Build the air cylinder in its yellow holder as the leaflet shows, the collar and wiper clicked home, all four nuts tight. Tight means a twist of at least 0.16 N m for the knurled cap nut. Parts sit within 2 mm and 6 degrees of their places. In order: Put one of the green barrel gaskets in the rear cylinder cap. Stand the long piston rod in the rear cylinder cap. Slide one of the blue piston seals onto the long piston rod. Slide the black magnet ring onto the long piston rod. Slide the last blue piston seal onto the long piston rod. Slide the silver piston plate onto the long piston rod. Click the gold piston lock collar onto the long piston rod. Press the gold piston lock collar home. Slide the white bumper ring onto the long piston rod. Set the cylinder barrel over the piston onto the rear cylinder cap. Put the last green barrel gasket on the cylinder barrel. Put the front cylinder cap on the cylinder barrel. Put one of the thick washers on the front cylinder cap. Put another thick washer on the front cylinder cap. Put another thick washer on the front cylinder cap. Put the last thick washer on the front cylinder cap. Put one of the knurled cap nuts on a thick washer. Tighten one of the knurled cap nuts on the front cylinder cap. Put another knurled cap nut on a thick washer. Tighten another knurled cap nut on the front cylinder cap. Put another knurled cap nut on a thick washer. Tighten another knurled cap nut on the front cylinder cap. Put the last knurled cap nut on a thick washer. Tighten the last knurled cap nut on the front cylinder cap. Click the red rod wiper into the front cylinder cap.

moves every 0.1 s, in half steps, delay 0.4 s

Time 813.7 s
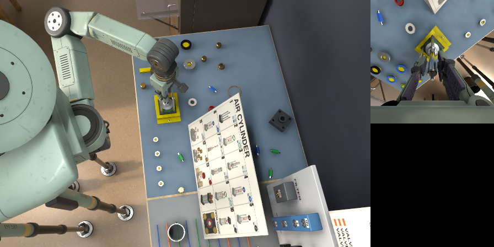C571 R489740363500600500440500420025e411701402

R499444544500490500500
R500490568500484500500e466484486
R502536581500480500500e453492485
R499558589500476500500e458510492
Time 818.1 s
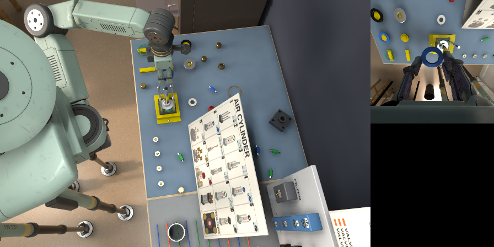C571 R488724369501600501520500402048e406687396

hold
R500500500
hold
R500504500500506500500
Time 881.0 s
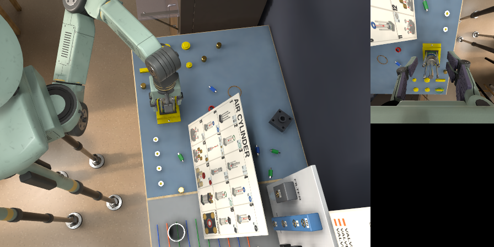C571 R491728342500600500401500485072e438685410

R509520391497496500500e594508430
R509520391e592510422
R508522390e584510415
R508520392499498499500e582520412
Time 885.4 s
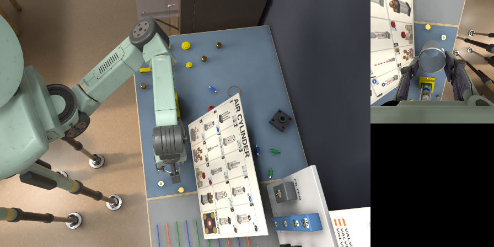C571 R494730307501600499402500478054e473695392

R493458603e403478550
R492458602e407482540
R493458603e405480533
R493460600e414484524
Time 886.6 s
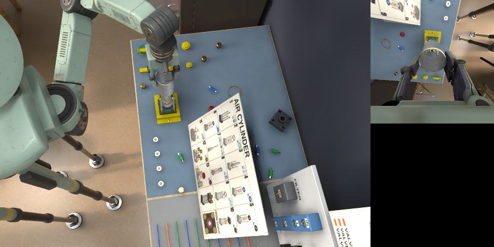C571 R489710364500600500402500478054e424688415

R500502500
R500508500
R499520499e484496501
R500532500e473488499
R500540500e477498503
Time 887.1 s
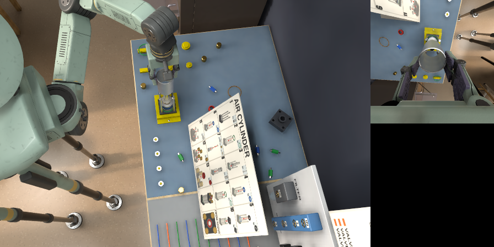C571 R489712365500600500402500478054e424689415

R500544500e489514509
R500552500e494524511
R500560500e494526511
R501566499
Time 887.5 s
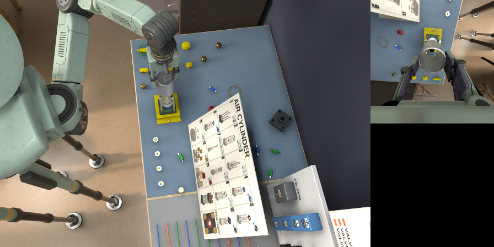C571 R489718365500600500402500478054e421688415

R500566500
R500566500
R500564500
R500556500
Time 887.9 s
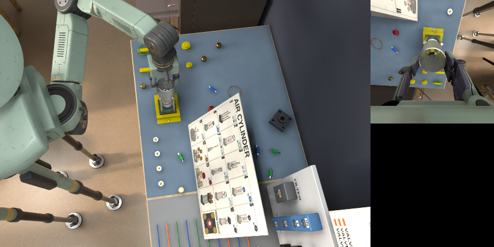C571 R489729365500600500402500478054e420693417

R500546500
R499536499
R500528500
R500514500
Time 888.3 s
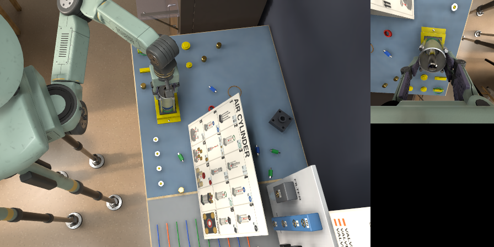C571 R489743365500600500402500478054e420700420

R500504500
hold
hold
R500500500500500500514
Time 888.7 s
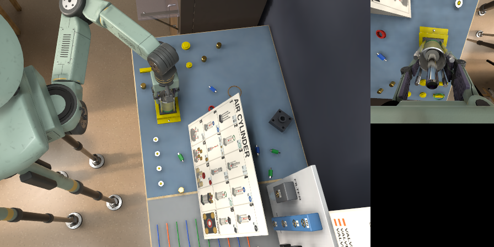C571 R489750365500600500402500478054e419702420

hold
hold
hold
hold
hold
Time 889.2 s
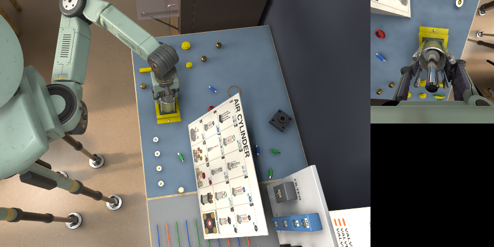C571 R489750365500600500402500478056e419702420

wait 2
R500480500
R500458500
R500436500
R500422500
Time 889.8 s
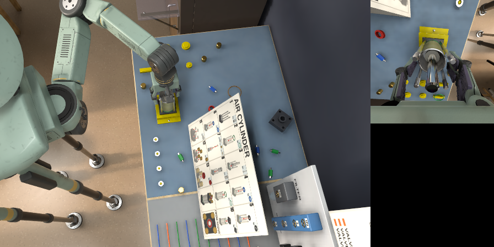C571 R489750365500600500402500478069e419702420

R500416500
R499422504500498500504
R489454528500488500500
R478494557500474500500
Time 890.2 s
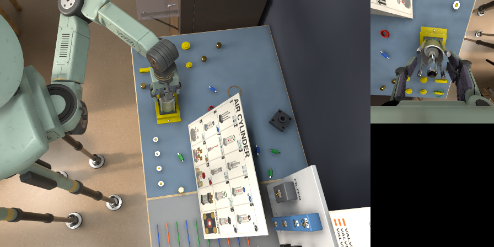C571 R489738365500600500402500478069e419697419

R471526578499466501500
R468540586499462501500e419524507
R468548589500460500500e405500493
R466550591501460499500e412496486
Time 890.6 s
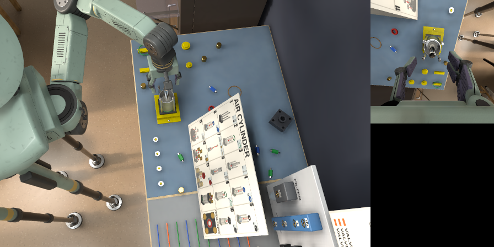C571 R487728370500600500405501469073e414693418

R466548588501462501500
R466548591500460500500
R468548589501460499500
R465548589503460500500
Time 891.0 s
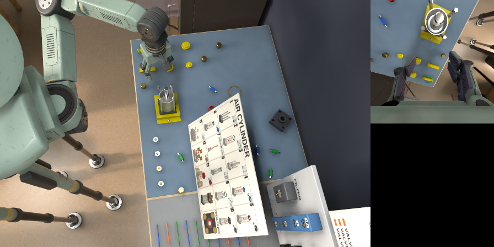C571 R480737389500600500417500444073e396696418

R466548588501460501500
R468548589500460500500
R468546589500462500500
R469544579503466500500
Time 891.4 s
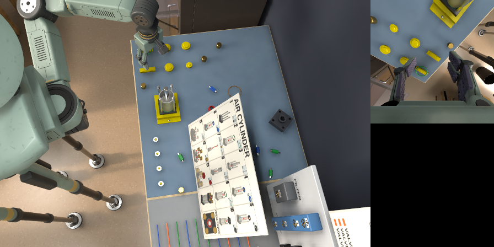C571 R474746405500600499433500425073e384702416

R478542557503474500500
R490538530503486500500
R496522513500494500500
R500506503500498500500
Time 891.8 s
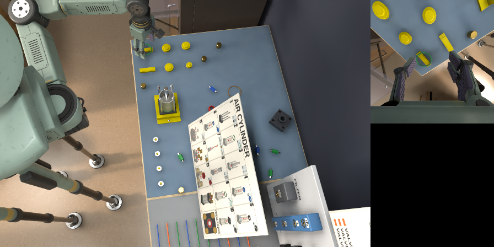C571 R466756424500600499457499410073e376707415

R500500500
hold
R500498500500498500500
R501486499500486500500
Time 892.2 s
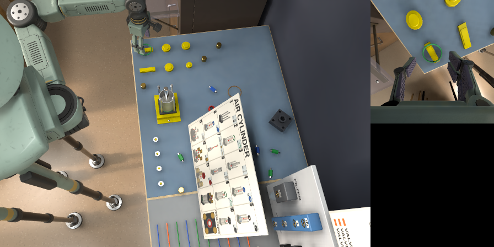C571 R464763430500600499466499406073e375709415

R501478499500472500500
R503492497500468500500
R503512497500474500500
R501516499500486500500
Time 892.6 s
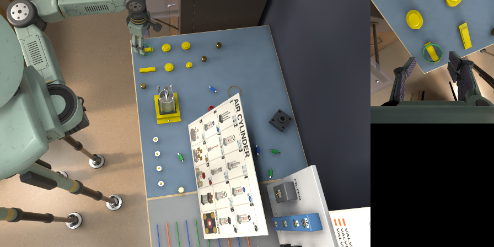C571 R464762429500600500470500405073e375708415

hold
hold
hold
R500522500
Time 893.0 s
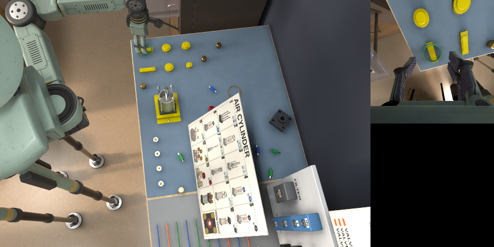C571 R465762429500600500487500401073e376707415

R500542500
R499548501
R499542501501500501476
R500526500
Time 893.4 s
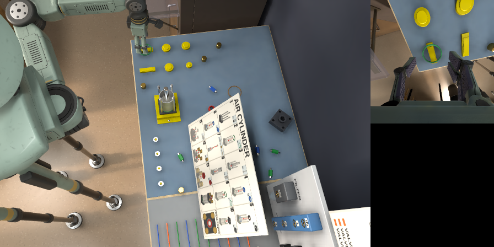C571 R465765429500600500488500401073e375708415

R501512499
hold
hold
hold
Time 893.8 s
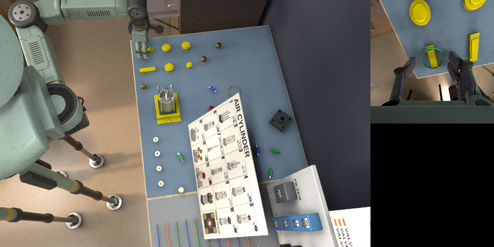C571 R464772429500600500488500401067e375712415

R499488501
R500472500
R501440496
R504416487500498500504
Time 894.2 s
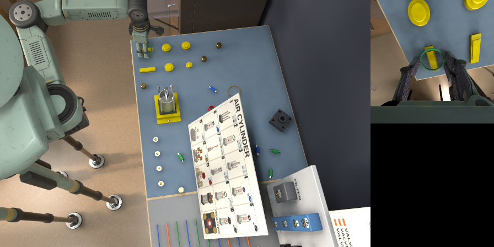C571 R465773429500600500488500401055e375712415

R510402476
R514402460500496500500
R520414443499494501500
R525426429499492501500
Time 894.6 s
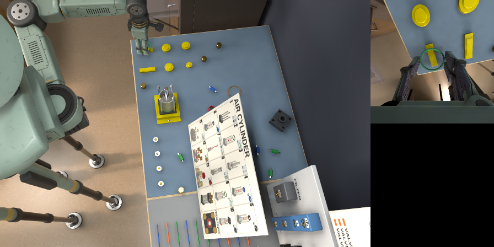C571 R465762428500600501489501401055e376706414

R532442416497490500500
R534454409499490499500
R535462405500490500500e545476505
R536466404500488500500e555490512
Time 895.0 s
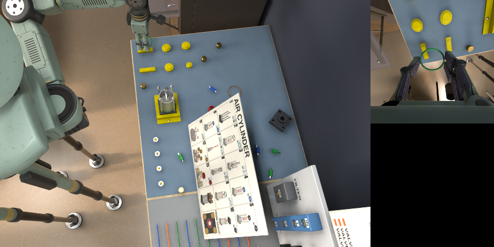C571 R469743417500600501493501400055e380695413

R538468402497488500500e561486510
R536466401497490500500e569488510
R536466401499490501500e572480504
R536468401500490500500e581482501
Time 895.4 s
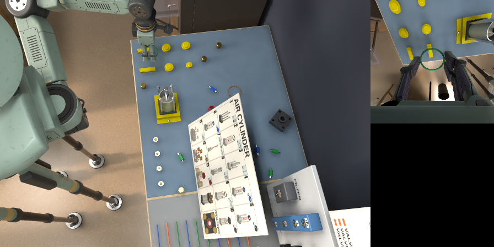C571 R476734398500600501501501400055e389689413

R536470404499488499500e582482497
R535474408499490499500e585490497
R525498435497492500500e568510502
R513524467e537522508
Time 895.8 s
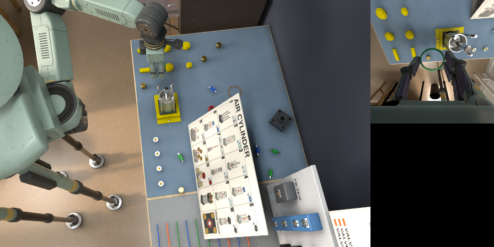C571 R484727377500600501508501400055e404685414

R503526489e513518507
Re503506503
hold
hold
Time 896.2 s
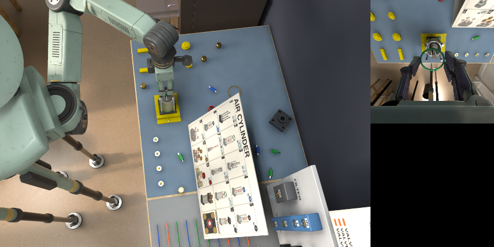C571 R489727363500600500514500401055e418686414

R500504503
R501508504
R501516501
R500526500
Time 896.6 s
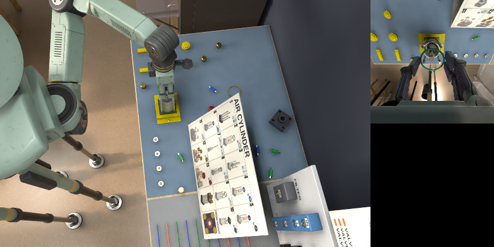C571 R489728363500600500514500401055e418686415

R500530500
R500530500501500499500
R500530500
R500532500
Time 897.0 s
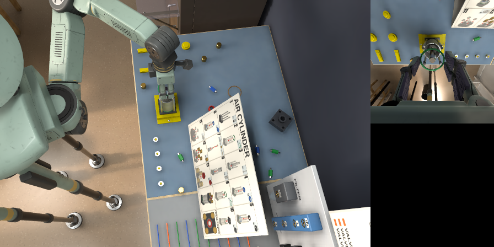C571 R489731363500600500514500401055e418688415

R500532500
R500532500
R500530500
R500526500
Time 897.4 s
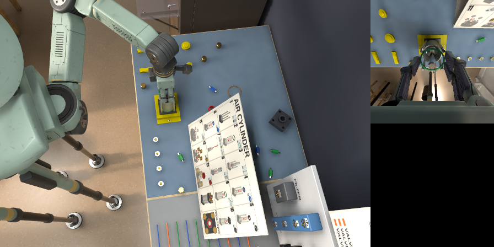C571 R489737363500600500514500401055e418690416

R500518500
hold
hold
hold
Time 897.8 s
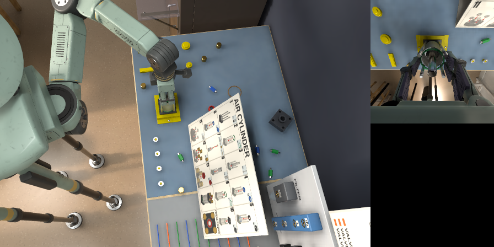C571 R489744363500600500514500401055e418693417

R500500500500500500515
R500500500500500500510
hold
hold
hold
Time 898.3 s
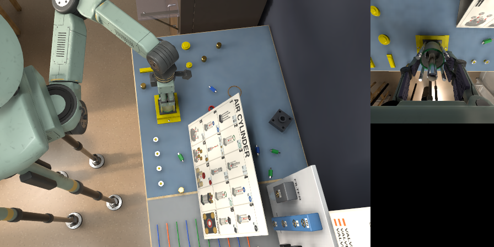C571 R489744363501600500514500401057e418693418

hold
R500474500
R500446500
R500420500
R500412500501500501519
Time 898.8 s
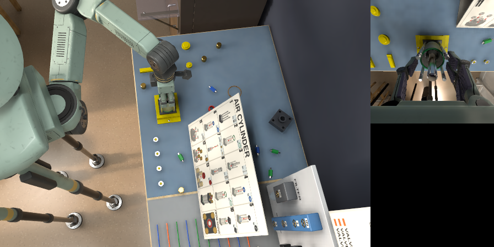C571 R489744363501600500514500401066e418693418

R500432500
R500456500
R500482500
hold
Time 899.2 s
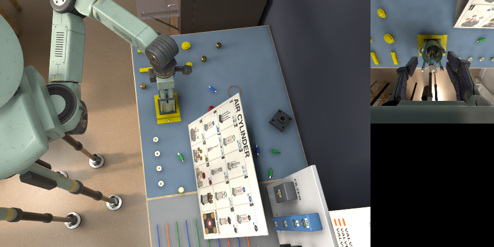C571 R489732363501600500514500401066e417687415

hold
hold
hold
B500500499
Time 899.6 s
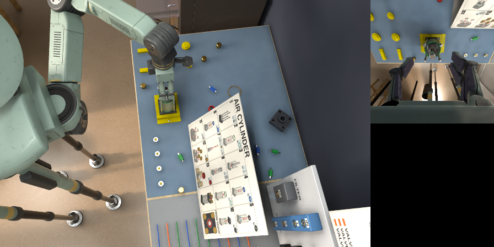C571 R489724363500600501514501401085e418684414

B506502491
B518507475
B531511458
R506504503499500501500 B540514444
B545516437
B546516436
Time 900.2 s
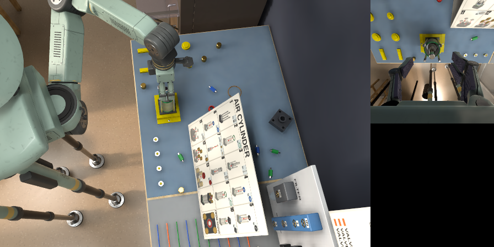C571 R492724361500600501511501401085e423684414

B542515442
B535512451
B523508467
B510504485
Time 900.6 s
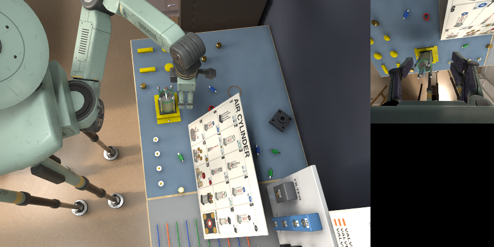C571 R511724352500600500496500400085e454684415

hold
hold
hold
hold
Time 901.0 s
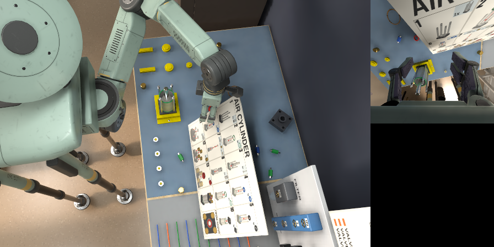C571 R526724343500600500483500401085e473684412

hold
hold
R509496523500514500500
R520494551500528503500
